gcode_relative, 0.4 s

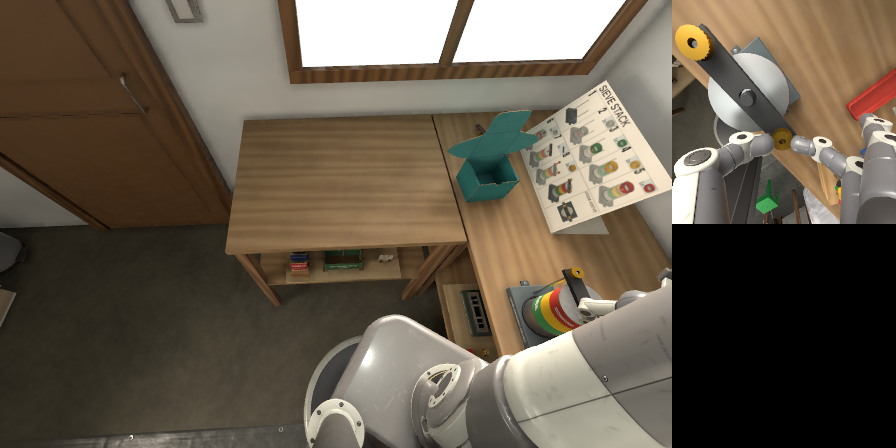R 379 -262 205, -1 -8 -100, -11 -99 8, 19, tips 0 -24 158, 30 104 172, 0 18 161, -30 111 168. Base. Camera -3 190 875, 41 24 -88, 51 -86 0

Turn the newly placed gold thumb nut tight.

G91 G1 X-0.5 Y0.6 Z-0.1 A-0.2 B0.0 C-9.7 S4.4
M100 (thumb) 0.0 1.0 -1.0
M100 (index) 0.0 -5.1 2.1
M100 (middle) 0.0 -2.6 -2.6
M100 (ring) 0.0 -1.6 0.9
